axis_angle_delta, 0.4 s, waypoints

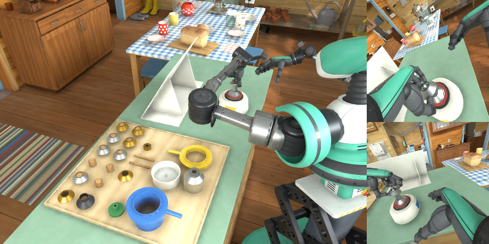R 612 -72 139, -28 71 -65, 92 39 4, 96, tips 15 -12 123, 21 106 124, 4 106 125, -13 107 122, -28 104 102. L 590 111 149, 1 -9 -100, -98 21 -2, 25, tips 15 -19 107, 17 -74 107, 6 -45 63, -10 -43 56, -22 -42 51. Base. Camera -422 748 858, 73 -27 -63, -35 -94 0

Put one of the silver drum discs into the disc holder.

right position: 0.0 0.0 0.0; thumb: 0.0 0.0 0.0
left position: -0.2 0.0 -0.7; rotation: -0.15 -0.99 -0.01 1.2; gripper: 1.0; thumb: 0.1 -0.6 -0.1; index: 0.1 0.6 -0.2; middle: 0.0 0.0 0.0; ring: 0.0 0.0 0.0; little: 0.1 0.1 0.1
base: 0.0 0.0 0.0
